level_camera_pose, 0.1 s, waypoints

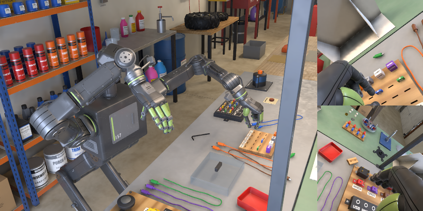R -34 491 894, 0 100 0, 76 0 -65, 96, tips 15 -12 123, 21 106 124, 4 106 125, -13 107 122, -28 104 102. L 382 718 1228, 5 100 0, -88 4 47, 4, tips 15 -33 124, 16 -60 126, 7 -43 74, -10 -40 66, -21 -39 59. Base. Camera 1676, -2 44 90, 100 5 0
R492623473500600500576500435096t500500500i500500500m500500500r500500500l500500500 L596679557505600500412504547004t500500500i500500500m500500500r500500500l500500500 B500500500

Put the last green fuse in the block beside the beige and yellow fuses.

R491623473500600500576500435096 L598682545503600499412503547004i499500500r500500499
